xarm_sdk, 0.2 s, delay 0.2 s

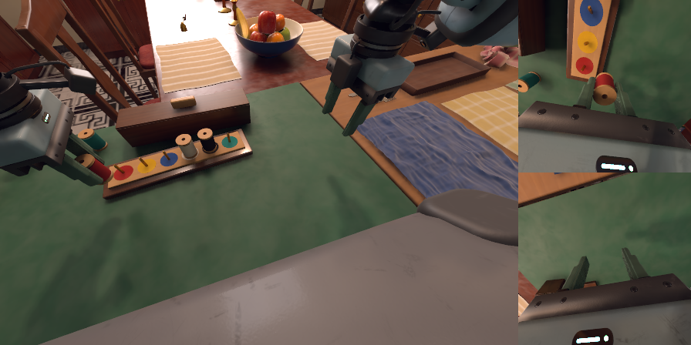R 446 -254 907, 0 1 -100, -100 -8 0, 60. L 477 212 882, 0 -1 -100, -100 -9 0, 33. Base. Camera 227 -21 1138, 52 -16 -84, -30 -96 0
right.set_servo_cartesian([445.7, -254.3, 907.3, -179.8, 0.6, -85.3])
right.set_gripper_position(464)
left.set_servo_cartesian([476.9, 211.7, 882.3, 179.8, -0.4, -84.7])
left.set_gripper_position(253)
base.move(0.0, 0.0, 0.0)

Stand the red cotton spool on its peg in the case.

left.set_servo_cartesian([489.3, 213.1, 881.0, 179.8, -0.3, -84.6])
left.set_gripper_position(2)
base.move(-0.2, 0.0, 0.0)
